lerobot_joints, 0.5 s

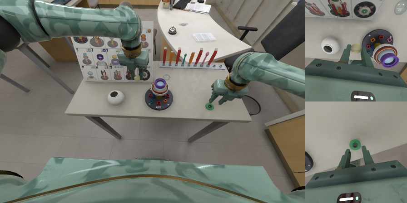R joints 77 64 -77 119 112 -107 98, 427 -294 58, 1 -1 -100, -17 -99 1, 34. L joints 111 24 -105 95 128 -95 87, 506 89 128, 0 0 -100, -17 -99 0, 31. Torso joints 279. Base. Camera 159 3 478, 52 2 -86, 4 -100 0
{"right_j1.pos": 77.4, "right_j2.pos": 64.0, "right_j3.pos": -77.1, "right_j4.pos": 119.3, "right_j5.pos": 111.6, "right_j6.pos": -107.3, "right_j7.pos": 98.5, "right_grip.pos": 31, "left_j1.pos": 110.8, "left_j2.pos": 24.0, "left_j3.pos": -104.6, "left_j4.pos": 94.6, "left_j5.pos": 127.7, "left_j6.pos": -94.8, "left_j7.pos": 87.3, "left_grip.pos": 28, "t1.pos": 278.7, "forward.pos": 0.0, "left.pos": 0.0, "turn_left.pos": 0.0}

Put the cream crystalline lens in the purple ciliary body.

{"right_j1.pos": 77.5, "right_j2.pos": 63.9, "right_j3.pos": -77.1, "right_j4.pos": 119.3, "right_j5.pos": 111.6, "right_j6.pos": -107.3, "right_j7.pos": 98.6, "right_grip.pos": 31, "left_j1.pos": 116.2, "left_j2.pos": 9.9, "left_j3.pos": -103.1, "left_j4.pos": 89.6, "left_j5.pos": 135.7, "left_j6.pos": -96.4, "left_j7.pos": 95.9, "left_grip.pos": 25, "t1.pos": 278.6, "forward.pos": 0.0, "left.pos": 0.2, "turn_left.pos": 0.0}
